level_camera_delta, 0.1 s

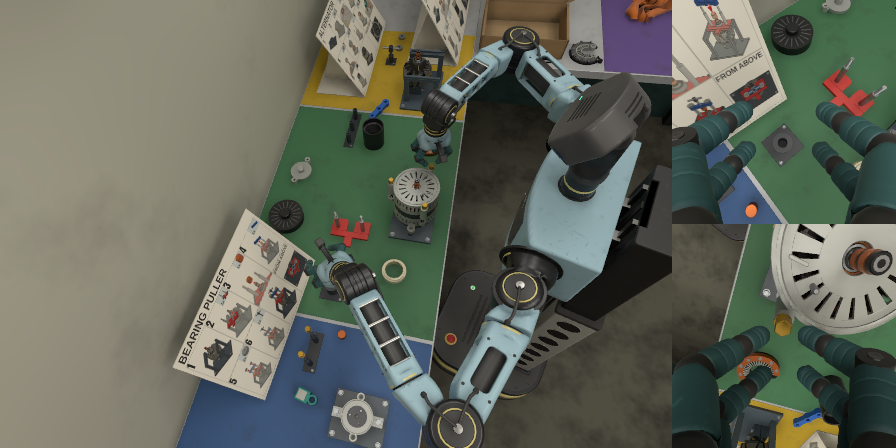R 150 1006 739, -2 100 9, -98 0 -18, 20, tips 19 -18 131, 19 18 131, -19 19 130, -19 -18 131. L -145 962 409, -39 74 54, 81 0 58, 47, tips 19 32 131, 19 -32 131, -19 -32 131, -19 32 131. Base. Camera 1198, -11 88 47, 99 12 0

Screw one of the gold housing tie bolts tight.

R505515501500522500492t500504500i500496500m500497500r500504500 L500500500t500500500i500500500m500500500r500500500
